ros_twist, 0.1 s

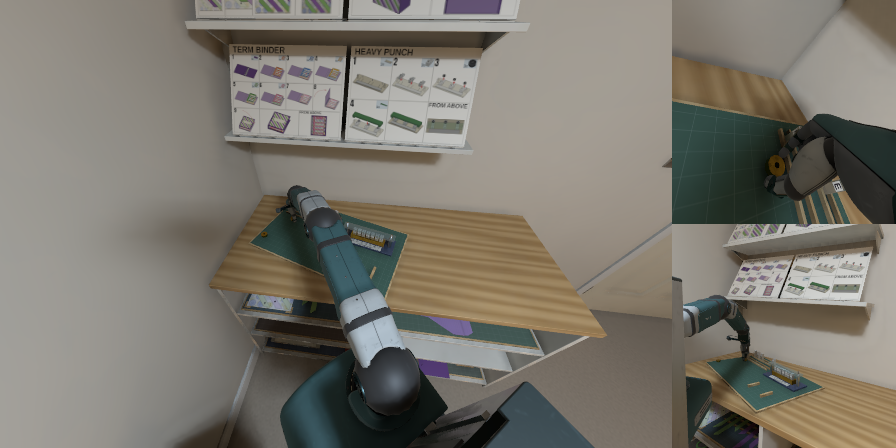R 835 -95 33, 0 0 -100, 99 -14 0, 19, tips 15 23 124, 15 71 125, 6 44 75. Base. Head -30 43. Camera 12 132 770, 63 -36 -69, -49 -87 0

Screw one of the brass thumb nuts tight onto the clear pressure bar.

twist: {linear: {x: 0.000, y: 0.001, z: -0.004}, angular: {x: 0.00, y: 0.00, z: 0.00}}
gripper: {position: 0.014}
thumb: {thumb_x: 0.001, thumb_y: 0.017, thumb_z: 0.000}
index: {index_x: 0.000, index_y: -0.021, index_z: 0.000}
middle: {middle_x: 0.000, middle_y: 0.000, middle_z: 0.000}
cmd_vel: {linear: {x: 0.000, y: 0.000}, angular: {z: 0.00}}
head: {pan: 0.00, tilt: 0.00}
